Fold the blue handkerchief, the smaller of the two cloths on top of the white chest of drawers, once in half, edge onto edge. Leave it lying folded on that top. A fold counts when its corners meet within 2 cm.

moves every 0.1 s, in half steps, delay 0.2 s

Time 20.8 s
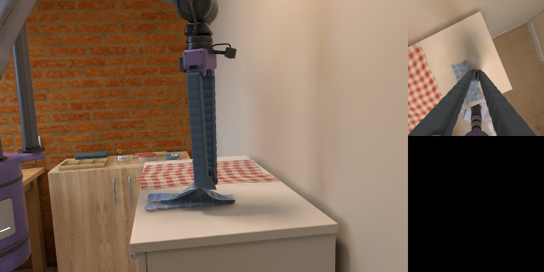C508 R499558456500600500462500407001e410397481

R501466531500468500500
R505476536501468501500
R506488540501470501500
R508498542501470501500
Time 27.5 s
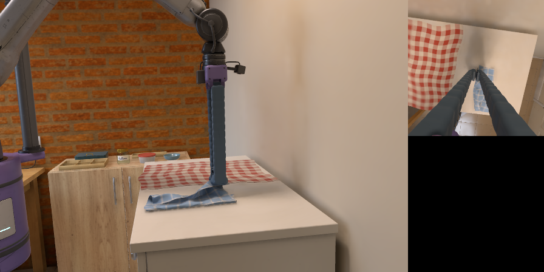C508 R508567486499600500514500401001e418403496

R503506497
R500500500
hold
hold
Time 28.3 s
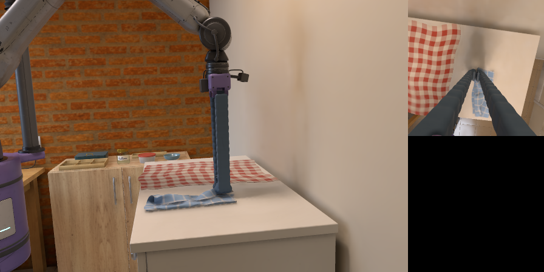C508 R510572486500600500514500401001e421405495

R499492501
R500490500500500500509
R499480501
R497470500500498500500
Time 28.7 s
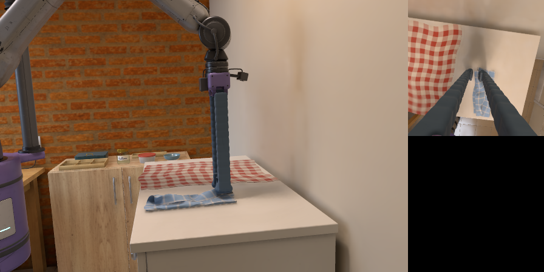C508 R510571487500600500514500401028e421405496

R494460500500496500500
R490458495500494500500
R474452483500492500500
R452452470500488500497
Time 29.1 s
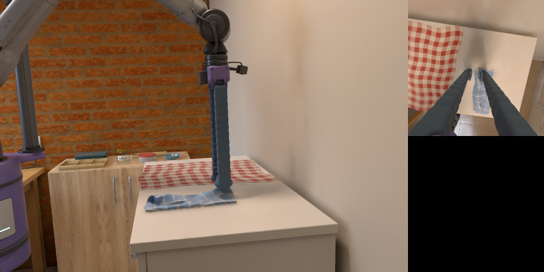C508 R510566487500600500516500401036e418403496

R437464462500486500500
R431482462499486501500
R427496463500486503500
R428502468500488503500
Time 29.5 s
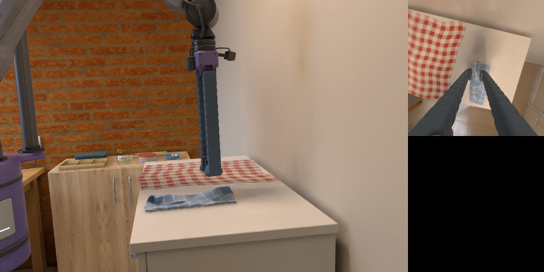C508 R499556480501600501525500403033e406392492

R439506474497490503500
R455506486497492503500
R479502495
R492498497
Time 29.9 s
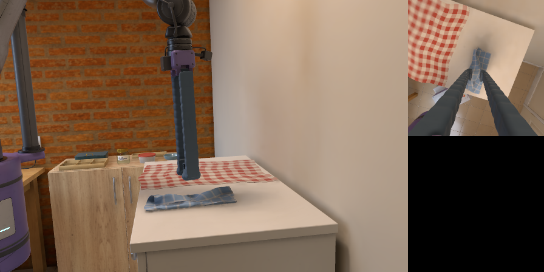C508 R485558473501600500534500406033e398387490

hold
hold
R487498498500498500500
R473500494500496500497
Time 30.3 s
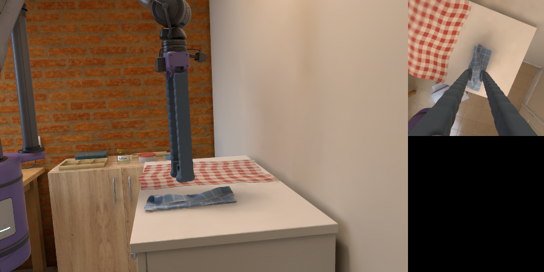C508 R483558472500600500535500406033e398387490

R460500488500496500500
R453504483500496500500
R453512483500494500500
R457520485499494501500
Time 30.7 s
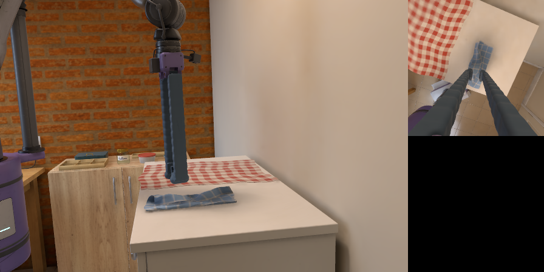C508 R478559471500600500537500407030e395385489

R471524491500496503500
R485524498500496503500
R494524500
R499524501
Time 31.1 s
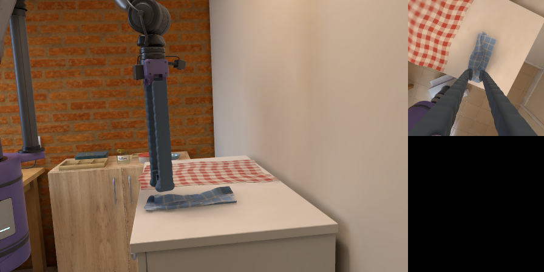C508 R469563468501600500540500409030e392384487

R499522501
R499518501
R500512500
R500508500
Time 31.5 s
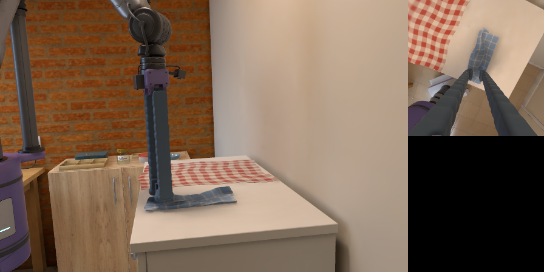C508 R469569467499600500541500409030e396386486

hold
hold
hold
R497498505
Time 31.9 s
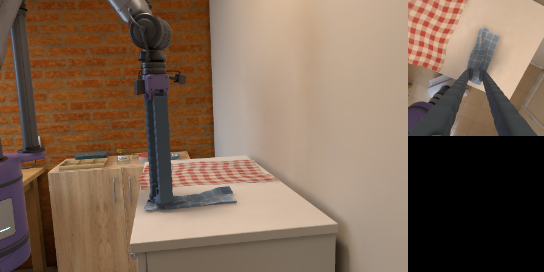C508 R469572467499600500541500409030e397387486

R497500508500500500491
R495498510
R494496508500500500490
R495496507500500500494
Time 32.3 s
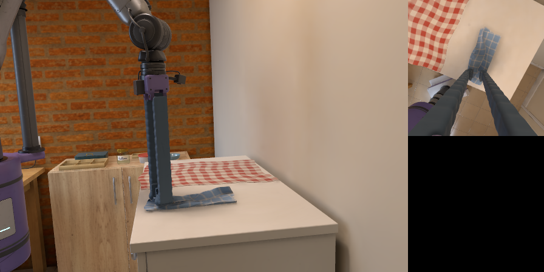C508 R468572468500600500541500409022e397387487

R497498508500500500491
R495498510
R494496508500500500495
R495496507
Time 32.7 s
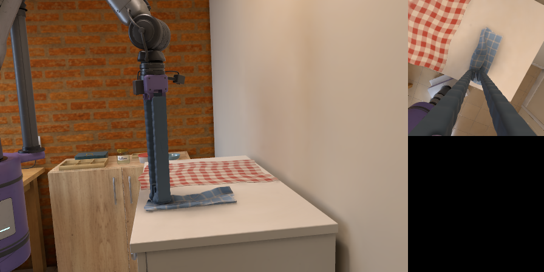C508 R468572470500600500541500409008e397387487

hold
hold
hold
hold
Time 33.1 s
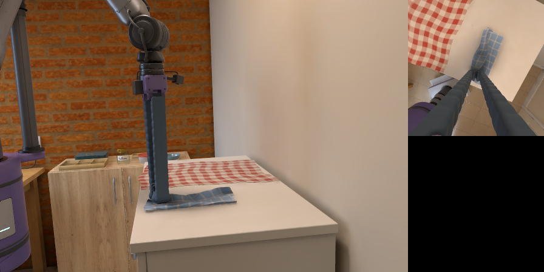C508 R467572471499600500541500409001e396386488

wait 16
R499492501500504500500
R500484503501510499500
R498478507500514497500
R497474511500518500500
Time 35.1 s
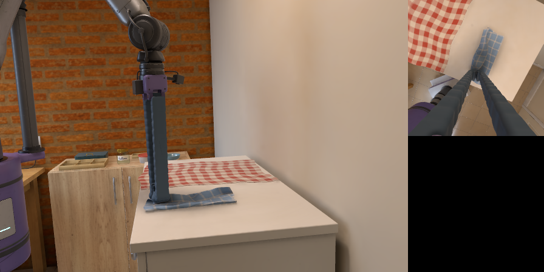C508 R467571471499600500540500408001e396386488

R498476518500520500500
R496484522500518500500
R495490521500514500500
R495492515501510501500
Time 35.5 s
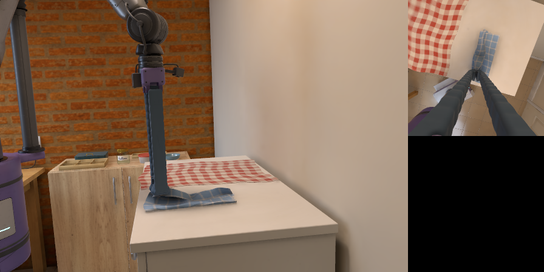C508 R467567473500600500528500404001e393384490

R498496507501506501500
hold
R499496501
hold
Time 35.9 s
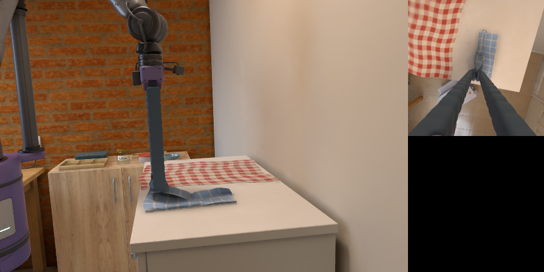C508 R466566476500600500520500402001e392383492

hold
hold
hold
hold
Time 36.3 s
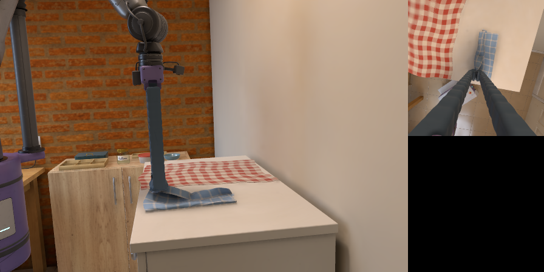C508 R466566477500600500520500402001e392383492

R498504504
R500510508
R498516510
R497520511
R497520508
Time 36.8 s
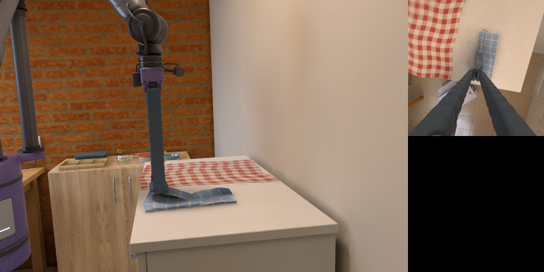C508 R466567477500600500520500402001e393384492

R498516504
hold
hold
R499496501
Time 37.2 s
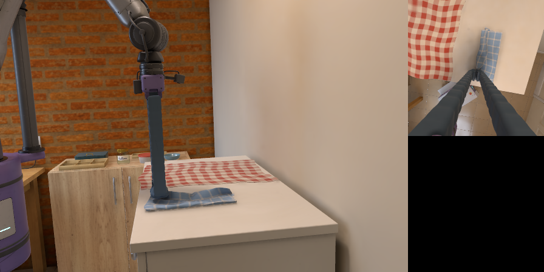C508 R466572479500600500520500402001e395385492

hold
hold
hold
R499496501500500500512
R499494501500500500526
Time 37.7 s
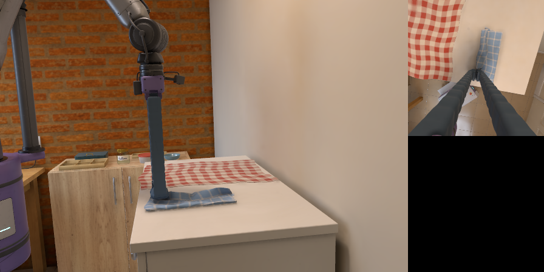C508 R466572479500600500520500402001e396385492

R499492501
R499490501499500499511
R500482500
R499470501500500500523
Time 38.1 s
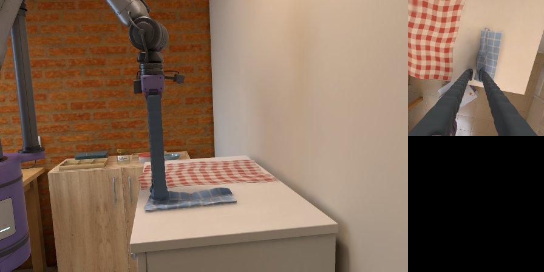C508 R466571479500600500520500402032e395385492

R497462500
R493454501500500500540
R483440502500500500540
R472428501500500500540
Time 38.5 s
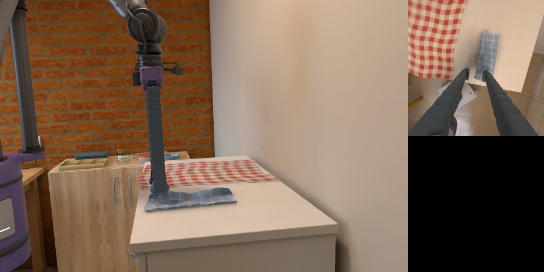C508 R466565479500600500520500402063e391383493

R459426502500500500540
R453432502500500503540
R459446502500500503538
R470464503
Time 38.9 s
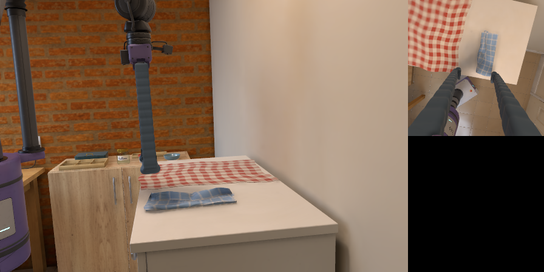C508 R459550479501600500520500402146e378376495

R483482502
hold
hold
hold
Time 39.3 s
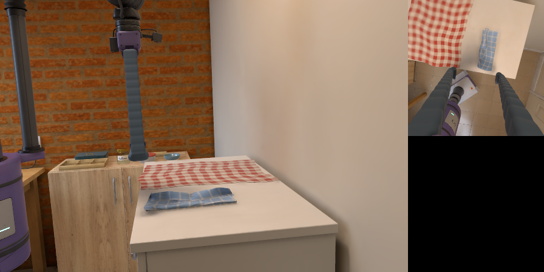C508 R453543479501600500520500402170e369372496

hold
R520502498500502500485
R544508498500502500460
R570516497500502500460
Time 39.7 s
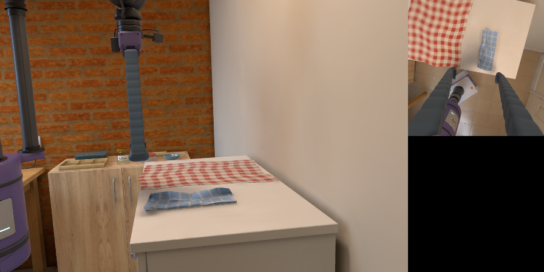C508 R455544479500600500519500402170e371372496

R585522496500502500460
R590530495501504499463
R587540495500504497460
R578552495499504496460
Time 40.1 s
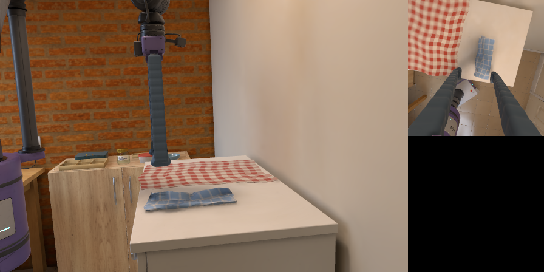C508 R473549478498600500517501402104e388380494

R565562498499502496462
R541558498499502496500
R517548498
R503534500
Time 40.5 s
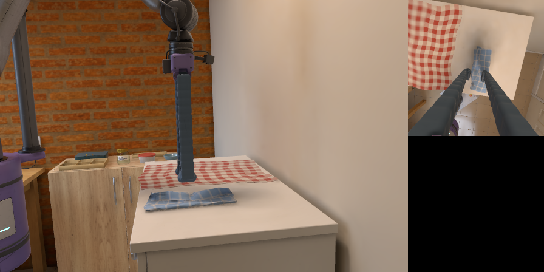C508 R487562477498600500515500401049e404391492

R499528501
R497524500
R497516500
R499508501
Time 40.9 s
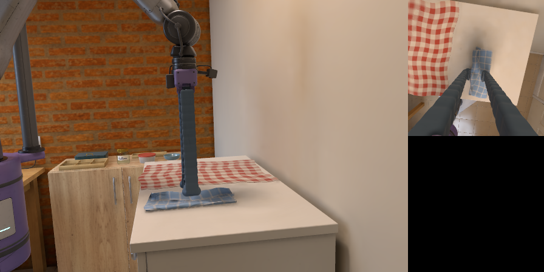C508 R488570477499600500515500401049e407394491

R497506503
R498502507
R498498513500500500488
R496496514
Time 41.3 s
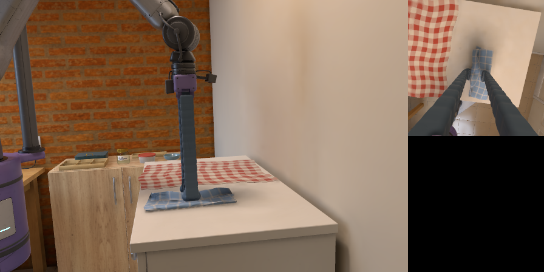C508 R487572477500600500515500401049e408394491

R496498514500500500479
R498496515
R498496515501500499487
R496496514
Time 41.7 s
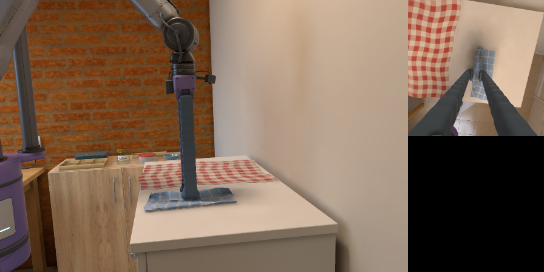C508 R487572480500600500515500401024e408394493

R496496514500500500487
R497498511
R497498505
hold
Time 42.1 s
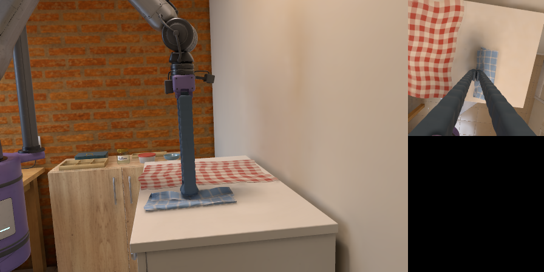C508 R487572484500600500515500401000e407393495

hold
R499490501
R499480501
R499470501
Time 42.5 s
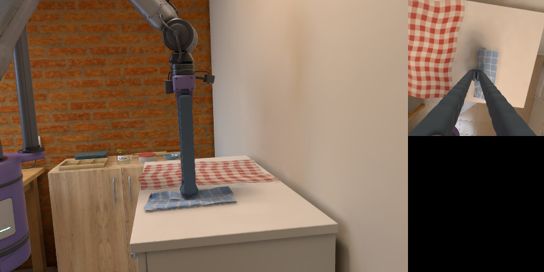C508 R486572484500600500515500401000e407393495

R499464501500500500512
R492462500
R482464500500500500535
R459470499
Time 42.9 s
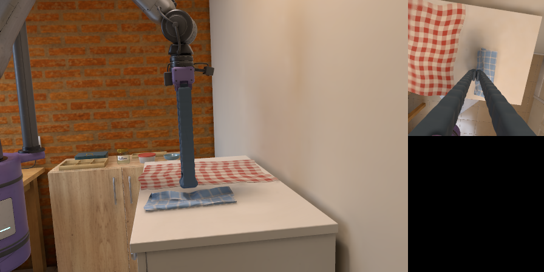C508 R486565484500600500515500401012e403390495

R435476496500500500530
R424488493
R424500493500500503519
R441506494500500503500
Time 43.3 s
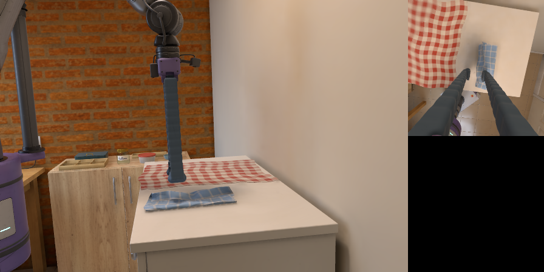C508 R476560483501600500515500401057e395385495

R459508496
R477502499
R493500501
hold
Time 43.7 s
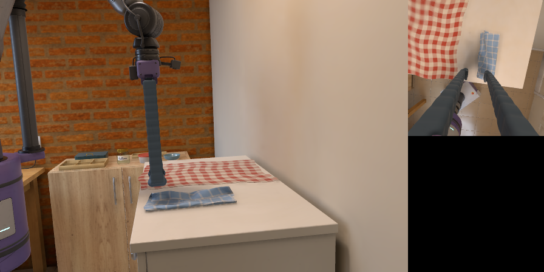C508 R464562482501600500515500401070e387380495

hold
R496508490500500500476
R494520481
R495526488
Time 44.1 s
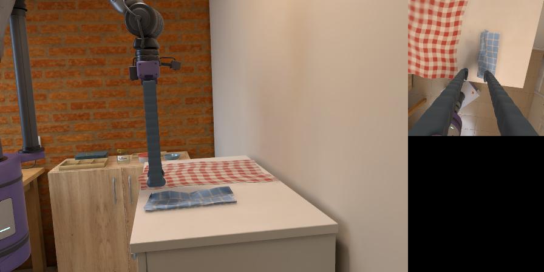C508 R464563481500600500515500401063e388381494

R496524504
R495518515
R493512519
R493508519
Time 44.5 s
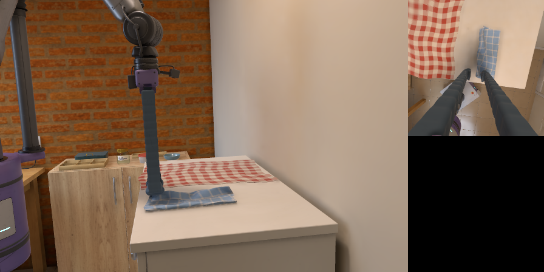C508 R463569480500600500515500401046e391383493

R496506520
R498506518
R496506517
R495504512
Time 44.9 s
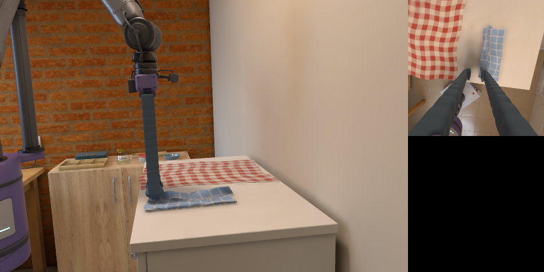C508 R462571484500600500515500401046e392383495

R497500508
R500490506
R500478503
R501464501
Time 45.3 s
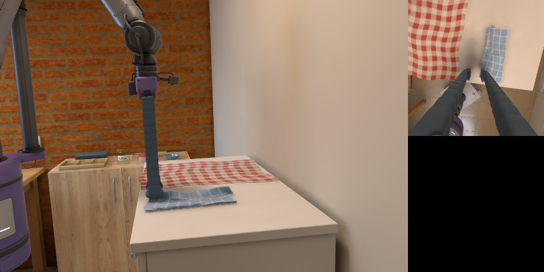C508 R462571487500600500515500401046e392383496

R505458503501500501507
R514458501
R523462496500500500521
R544466493
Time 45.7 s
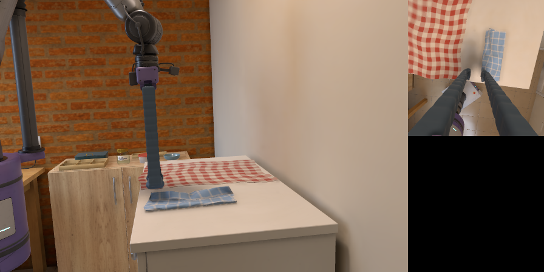C508 R463564487500600500515500401052e389381497

R567470491500500500516
R580480493
R580488496500502500509
R564492499
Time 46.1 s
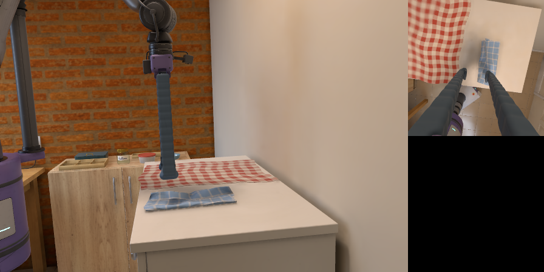C508 R477557485499600500515500401083e394384496

R545496503
R521496503
R505496503
hold
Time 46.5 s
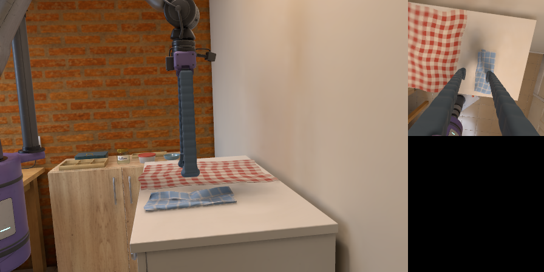C508 R487557485499600500514500401090e401389496

hold
R520498501
R545498503500500500503
R573502504
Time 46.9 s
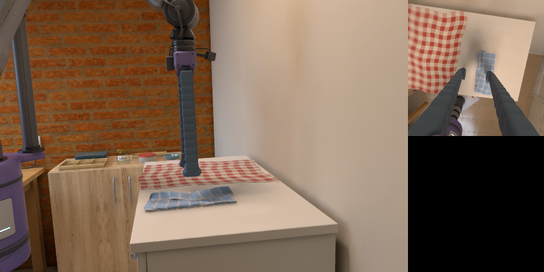C508 R489556485500600500514500401090e402389496

R592506504499500499504
R599506503
R598506504
R599508503
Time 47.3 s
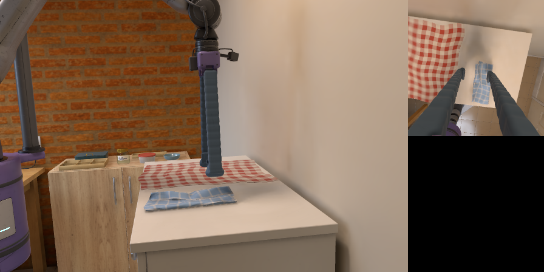C508 R506558486499600500514500401097e411396496

R596510503500500497503
R578508503
R554506503
R527498503
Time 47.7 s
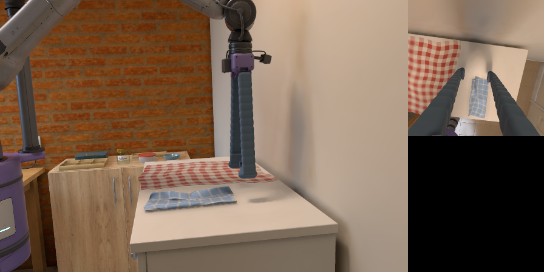C508 R527560487498600500514500401100e427412496

hold
hold
hold
R482498500500500497491
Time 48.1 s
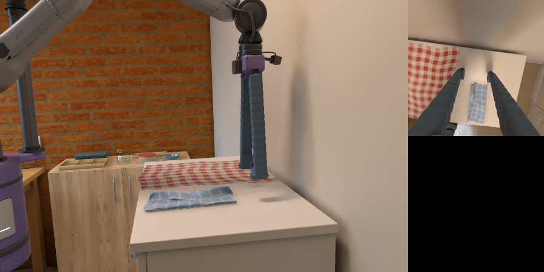C508 R532561487499600500514500401100e432418496

R463498501501500499473
R441494499
R429500499500500500476
R425506497
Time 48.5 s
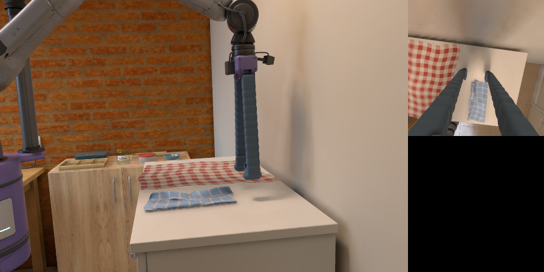C508 R527561487500600500514500401073e429414496

R426510499499500501488
R442514498
R462516499
R480520502
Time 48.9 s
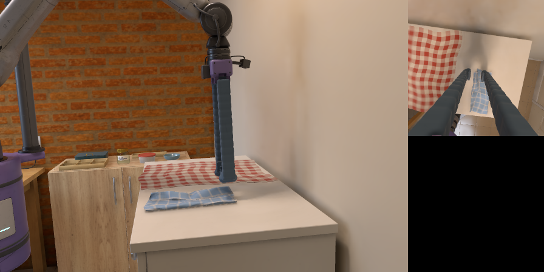C508 R511563486501600500514500401046e418403496

R494522508
R499518514
R502510520
R504506523
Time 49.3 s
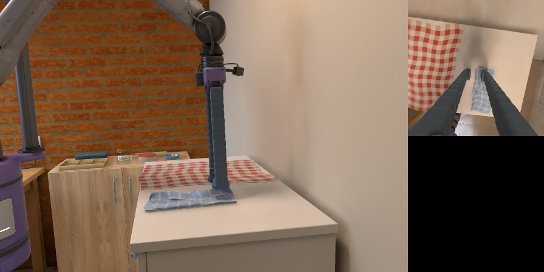C508 R508569487500600500514500401046e418402497

R504506523
R505508520
R505506514
R505504512
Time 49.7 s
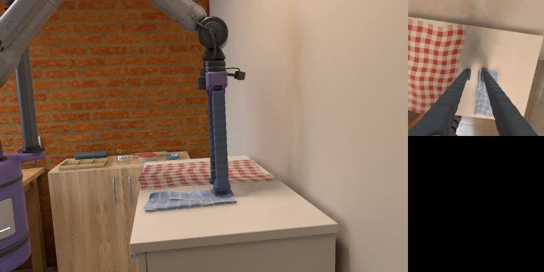C508 R509571492500600499514500401046e419404499

R504502507
hold
hold
hold
